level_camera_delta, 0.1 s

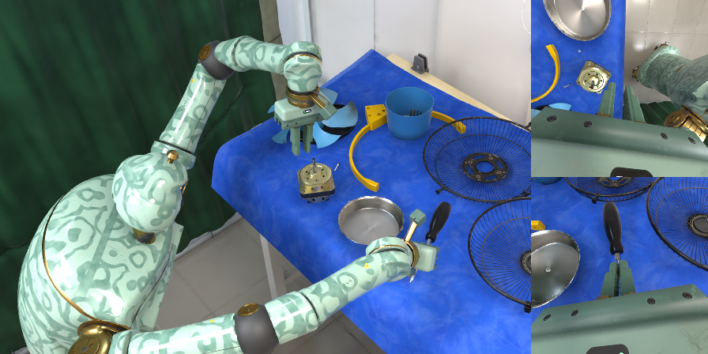R 205 1198 959, 45 64 62, 86 -14 -49, 5. L -43 1042 1143, -10 98 -15, -90 -16 -40, 16. Camera 1253, -8 70 71, 99 12 0

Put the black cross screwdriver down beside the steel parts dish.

R503513503500500500495 L498513502502517498500
